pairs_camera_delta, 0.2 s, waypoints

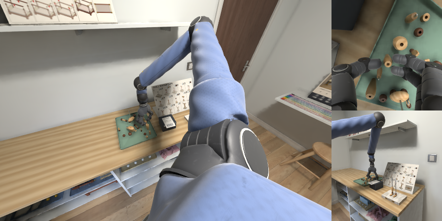R -171 98 943, -2 78 63, -66 46 -60, 21, tips 0 -23 159, 15 21 160, -15 21 160. Base. Head -56 40. Camera 726, 0 -76 -65

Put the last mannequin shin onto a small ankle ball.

position x=+0 y=+0 z=+0 rotation rx=+0.1 ry=+0.0 rz=+0.0 grip=-6 thumb thumb_x=+0 thumb_y=+5 thumb_z=+0 index index_x=+0 index_y=-4 index_z=+1 middle middle_x=+0 middle_y=-4 middle_z=+1 | base forward=+0 left=+0 turn_left=+0.0 | head pan=+0.1 tilt=+0.0
